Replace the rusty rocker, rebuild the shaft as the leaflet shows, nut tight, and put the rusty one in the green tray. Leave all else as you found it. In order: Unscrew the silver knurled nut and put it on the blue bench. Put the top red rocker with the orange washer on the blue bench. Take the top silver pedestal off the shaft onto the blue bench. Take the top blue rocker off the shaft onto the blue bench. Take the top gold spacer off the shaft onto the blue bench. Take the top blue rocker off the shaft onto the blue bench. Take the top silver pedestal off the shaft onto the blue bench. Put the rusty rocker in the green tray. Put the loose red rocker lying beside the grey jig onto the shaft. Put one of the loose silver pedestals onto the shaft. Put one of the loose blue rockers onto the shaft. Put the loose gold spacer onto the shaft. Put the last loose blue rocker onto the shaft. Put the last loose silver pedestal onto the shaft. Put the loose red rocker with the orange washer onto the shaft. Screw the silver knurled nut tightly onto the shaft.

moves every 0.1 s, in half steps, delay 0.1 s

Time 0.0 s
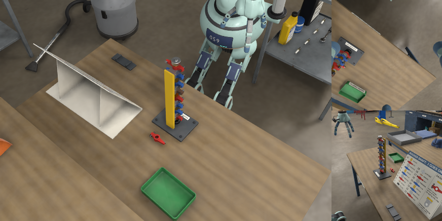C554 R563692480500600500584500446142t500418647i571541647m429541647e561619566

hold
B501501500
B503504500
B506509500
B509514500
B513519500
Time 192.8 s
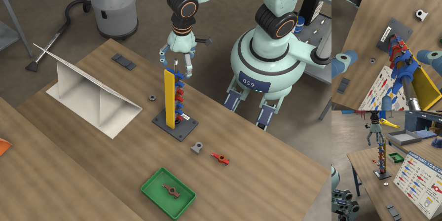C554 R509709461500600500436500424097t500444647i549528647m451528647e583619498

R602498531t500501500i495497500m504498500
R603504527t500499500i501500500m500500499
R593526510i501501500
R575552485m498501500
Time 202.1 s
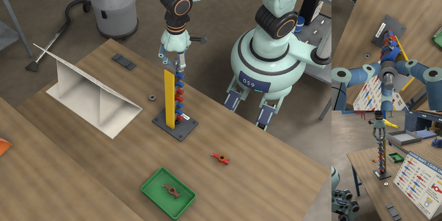C554 R504705455500600500438500421024t500482646i520511646m483510647e577621495

R500512500
hold
R498504499
hold
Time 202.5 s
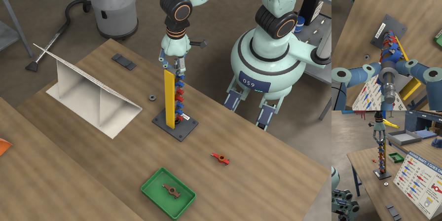C554 R504708455500600500438500421024t500482646i520511646m483510646e576621495

Rt500504499i487495495m512497495
Rt500501499i495498498m504499498
R498504499500498500500t500499500i501500500m499501500
Rt500497500i502501500m497502500
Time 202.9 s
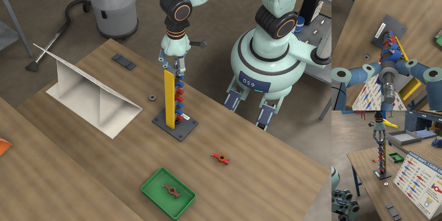C554 R504708455500600500438500421025t500481646i520512646m483510647e576621495

Rt500496500i504502500m496503500
R500500500t500482500i515509500m484510500
R500498500t500469500i524515500m476514500
Rt500468500i526515500m473515500
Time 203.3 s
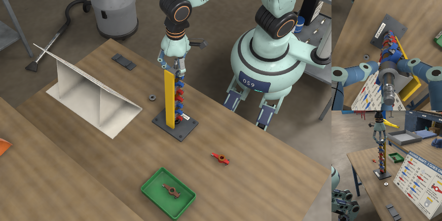C554 R503709455500600500439500421038t500474646i525514647m477513647e576622494

R502494501t500480500i516509500
R507478503500502500500
R522462509
R555470523
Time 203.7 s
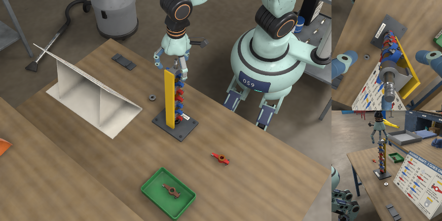C554 R504706455500600500439500421096t500444647i549528647m452527647e577621495

R588490534
R602510531
R599526517
R579552487501502498500
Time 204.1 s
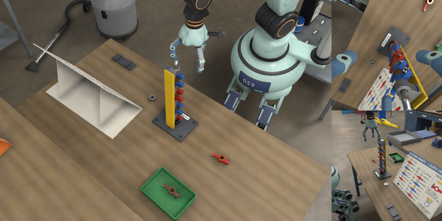C554 R520704461499600500438500421097t500443647i549528647m451528647e592617503

R558572459
R541582441
R529584434
R526586433
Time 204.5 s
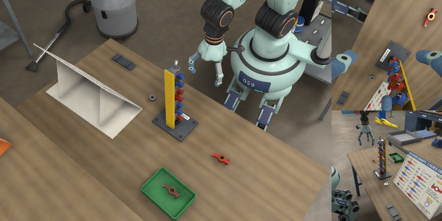C554 R534718454500600501438500422097t500443647i549528647m451528647e593616504

R524588432
R523586434498502499500
R526586433
R526586433
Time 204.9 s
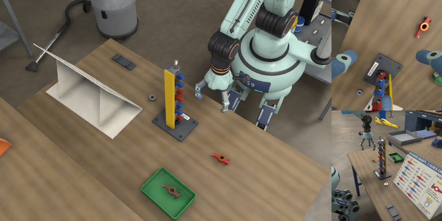C554 R540737440500600501437501422097t500443647i549528647m451528647e583621492

R524586432497500501500
R522586431
R523586434
R521586439
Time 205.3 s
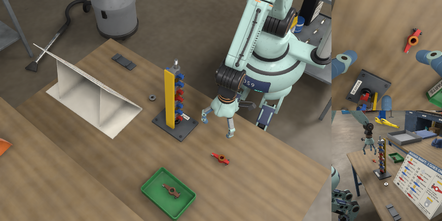C554 R545755425500600501437501422097t500443647i549528647m451528647e576629475

R517586449498502499500
R512582466
R505570483
R500540494
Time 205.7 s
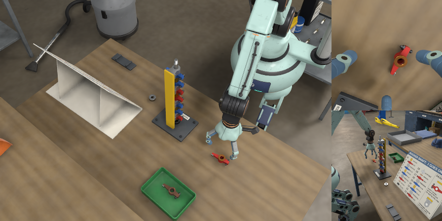C554 R549773415500600501436501423097t500443647i549528647m451528647e571641460

hold
R500502500
hold
R500502500t500501500m501500500
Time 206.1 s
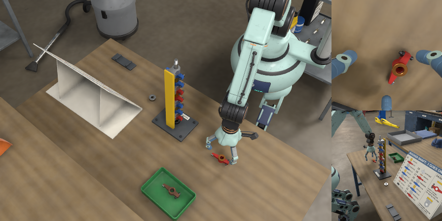C554 R550779414500600500436500423097t500443647i549528647m451528647e570644457

R497514501500496500500t500505500i495497500m505497500
R497530501500492500500t500502500i498499500m502499500
R497536501499492502500t500504500i495497500m505497500
R499530502t500499500i501501500m499501500
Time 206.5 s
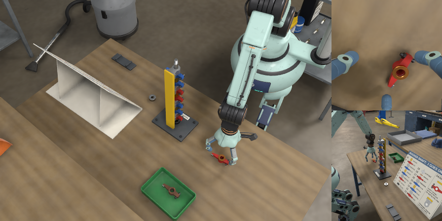C554 R549782414500600500438500421091t500446647i546527647m454527647e569646456

R502516501
R500506500
hold
hold
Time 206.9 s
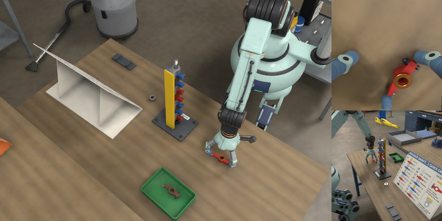C554 R549786414499600500440500420092t500446647i547527647m453527647e568649454

Rt500505500i496498500m504497500
hold
Rm504497500
Rt500504500i500500499m504498500
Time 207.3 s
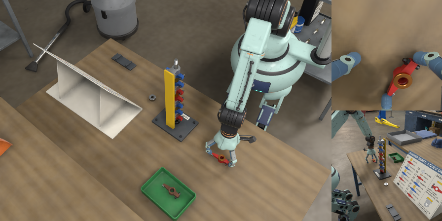C554 R549786414499600500440499420086t500450647i545526647m456525647e568649454

Ri496498500m504498500
Rt500506499i491495499m509496499
Rt500507499i488493499m512494499
hold
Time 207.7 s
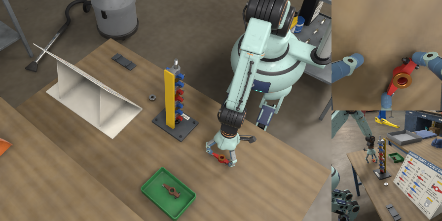C554 R549786414499600500440500420079t500455646i544524647m458523647e568649454

Rt500497501i497500500m502501500
Rt500495501i496502500m502503500
Ri495502500
Rm503502500
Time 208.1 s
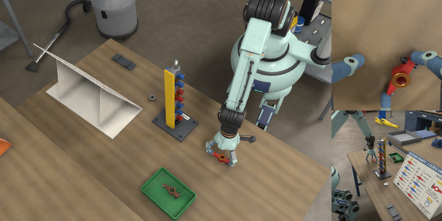C554 R549786414499600500440500420080t500454647i544523647m457523647e568649454

Ri494501500m504501500
Rm505501500
R500492500i494500500
R500482500i493500500m506500500
R500466500i493499499m507499499
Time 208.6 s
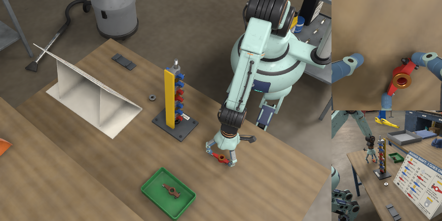C554 R549786414499600500440500420081t500453647i543525647m457525647e568648454

R500450500
R500444500i492498499m508499499
R501452498m508498499
R501472498
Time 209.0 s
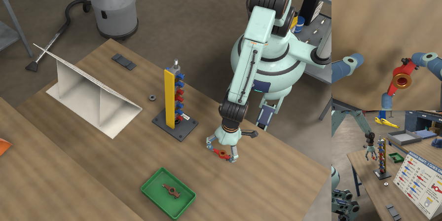C554 R549776414499600500440499420081t500453647i543525647m457525647e570642459

R500488500i491498499m509498499
Ri491497499
Ri490497499m510498499
R498498499
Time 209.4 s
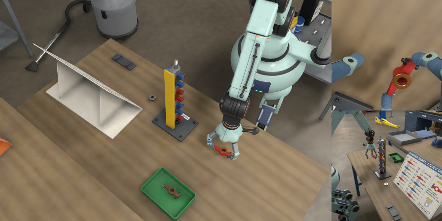C554 R549772414499600500440500420081t500453647i543525647m457525647e572640461

R491476505m510497499
R483448515i489497499m511497499
R475424524
R471410529501502498500m512497499
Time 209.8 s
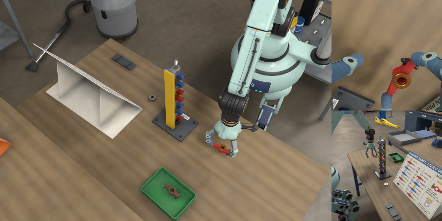C554 R547767415499600500440499420080t500453647i543524647m457524647e572637464

R468402530i488498499
R467402528
R467400528500502500500m513498499
R467402528i487498498
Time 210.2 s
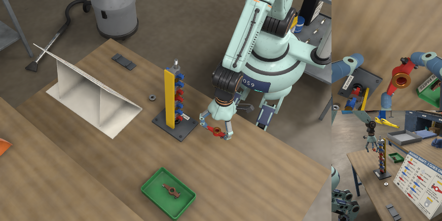C554 R541746422500600500439500421080t500453647i543523647m457523647e576628478

R466400529
R467402528502502501500i486498498m514498498
R467400528
R466400529
